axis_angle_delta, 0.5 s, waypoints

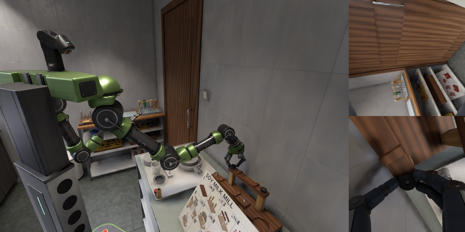R 498 -730 175, 0 -1 -100, -47 88 0, 24, tips 0 -22 143, 12 18 145, -12 21 145. L 598 57 251, 90 -28 -33, -30 14 -94, 126, tips 0 103 127, 12 -102 129, -12 -102 129. Base. Camera -382 -786 805, 83 43 -36, 46 -89 -1

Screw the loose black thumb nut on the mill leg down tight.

right position: -0.1 0.1 -0.1; rotation: 0.23 -0.64 0.73 0.2; gripper: 2.1; thumb: 0.0 0.2 0.0; index: 0.0 -0.1 0.0; middle: 0.0 0.0 0.0
left position: 0.0 0.0 0.0; rotation: -0.99 0.10 0.12 0.1; thumb: 0.0 0.0 0.0; index: 0.0 0.0 0.0; middle: 0.0 0.0 0.0
